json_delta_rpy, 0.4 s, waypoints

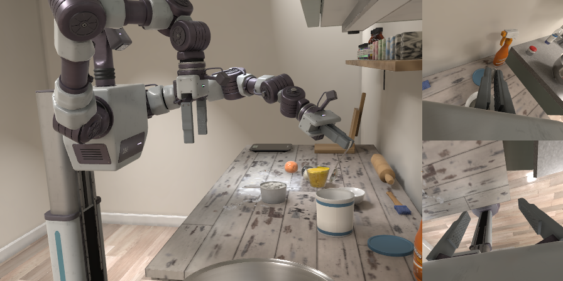R 424 -259 312, 0 0 -100, 0 -100 0, 104. L 789 -96 246, 68 -56 -47, -64 -77 0, 8. Camera 704 -1182 470, -25 95 -18, 97 25 -5

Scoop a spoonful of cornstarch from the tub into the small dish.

{"right": {"position": {"x": -1.0, "y": 0.4, "z": 0.4}}, "left": {"position": {"x": 4.8, "y": -3.1, "z": 0.7}, "rotation": {"roll": -1.3, "pitch": -1.3, "yaw": 0.5}, "grip": 0.00}}
